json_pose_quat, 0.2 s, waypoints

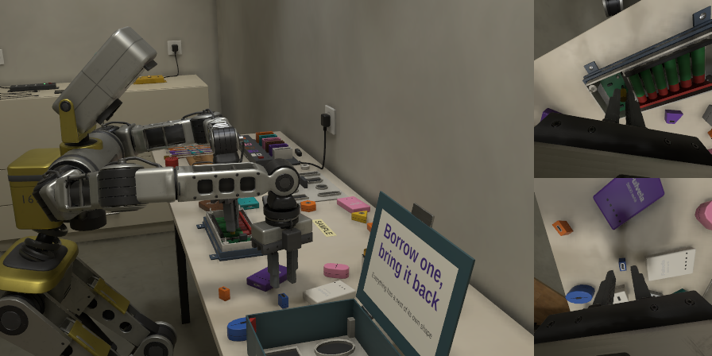R 529 -397 860, 0 0 -100, 86 51 0, 28. L 413 -105 859, 5 -1 -100, 37 93 0, 11. Base. Camera 516 -1533 1430, -1 95 -30, 100 0 -3
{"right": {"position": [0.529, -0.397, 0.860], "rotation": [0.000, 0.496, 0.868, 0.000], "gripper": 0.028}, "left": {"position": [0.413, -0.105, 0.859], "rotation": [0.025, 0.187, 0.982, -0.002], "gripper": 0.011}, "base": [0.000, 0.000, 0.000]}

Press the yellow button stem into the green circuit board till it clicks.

{"right": {"position": [0.528, -0.398, 0.860], "rotation": [0.002, 0.493, 0.870, 0.001]}, "left": {"position": [0.411, -0.105, 0.861], "rotation": [0.048, 0.118, 0.992, -0.006], "gripper": 0.000}}
